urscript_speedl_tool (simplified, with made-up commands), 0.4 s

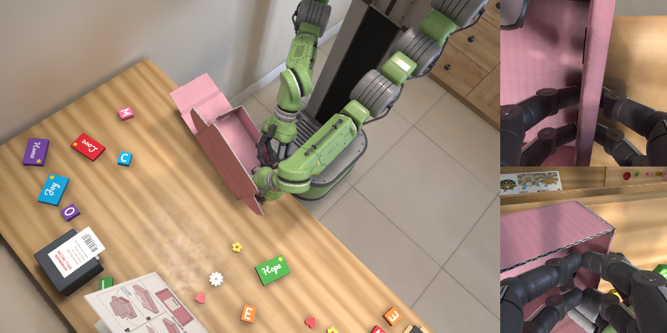R 191 1040 543, -12 88 -46, 71 -24 -66, 0, tips 18 -8 146, 18 5 147, -18 5 147, -18 -8 147. L 155 1116 491, -26 93 26, 65 37 -66, 5, tips 18 12 147, 18 -9 143, -18 -11 143, -18 9 146. Base. Camera 1140, 11 89 45, 99 -13 0

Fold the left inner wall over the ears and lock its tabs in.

right: speedl(in_tool([0.001, 0.002, -0.001, 0.00, 0.00, 0.00]), a=5)
right: rq_move(255)
right: set_thumb([0.000, 0.000, 0.000])
right: set_index([0.000, 0.004, 0.001])
right: set_middle([0.000, 0.004, 0.001])
right: set_ring([0.000, 0.000, 0.000])
left: speedl(in_tool([0.000, 0.000, 0.000, 0.00, 0.00, 0.00]), a=5)
left: rq_move(255)
left: set_thumb([0.000, 0.004, 0.001])
left: set_index([0.000, -0.006, 0.003])
left: set_middle([0.000, -0.007, 0.004])
left: set_ring([-0.003, 0.003, 0.000])
set_base([0.000, 0.000, 0.000])
